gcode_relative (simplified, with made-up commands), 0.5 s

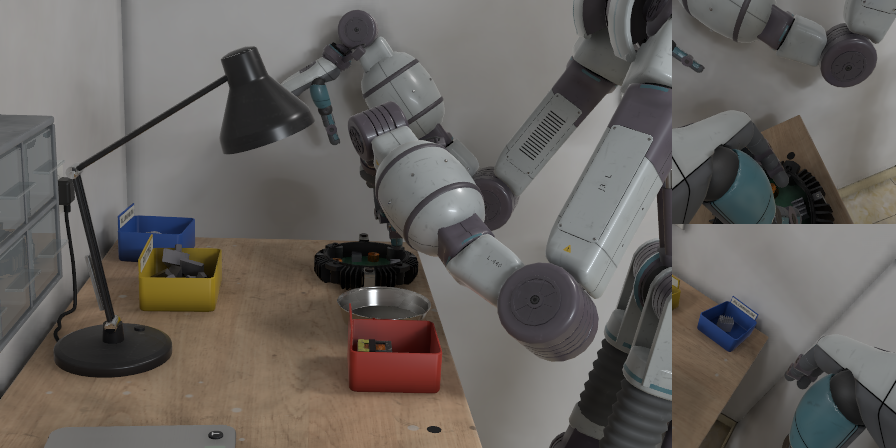R 645 -322 207, 0 0 -100, 99 10 0, 119, tips 21 -14 152, 30 130 154, 6 130 155. L 432 -41 82, -14 -5 -99, -18 98 -2, 14, tips 22 -34 153, 23 -82 154, 9 -54 93. Base. Camera 396 1662 567, 8 -96 -27, -100 -9 3

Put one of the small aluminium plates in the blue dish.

T2 G91 G1 X-0.1 Y-3.5 Z-8.5 A0.0 B0.0 C0.0 S13.5
